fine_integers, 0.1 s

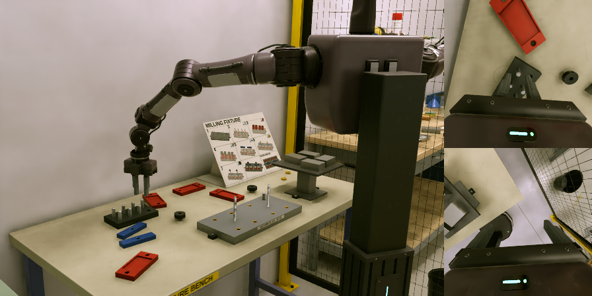R 458 -390 1112, 0 0 -100, 0 -100 0, 110. L 479 584 932, 0 -1 -100, -59 -81 1, 30. Base. Camera -1088 799 1500, 92 -31 -25, -31 -95 1
45775,-38964,111154,-31390,20,-16,11000,47932,58370,93233,29805,-9750,-12,2956,0,0,0

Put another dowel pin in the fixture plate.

45731,-38971,111171,-31388,22,-20,11000,47986,58562,93113,29859,-9836,3,2956,-9,4,1
